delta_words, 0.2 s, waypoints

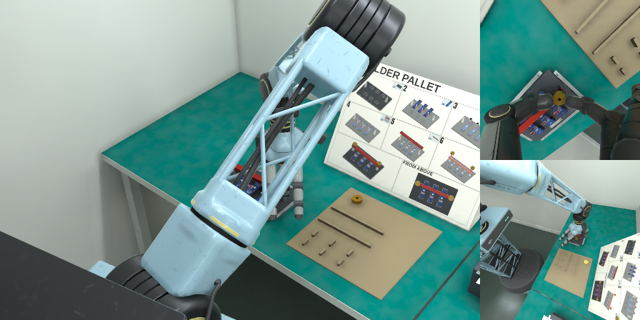R 47 967 1153, 0 100 -4, -3 -4 -100, 18, tips 0 -23 158, 30 124 157, 0 18 161, -30 123 158. Camera 1022, -4 61 79, 100 6 0

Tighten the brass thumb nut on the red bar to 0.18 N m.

R left 1 cw 21 close 16t500505498i500493506m500493496r500495504
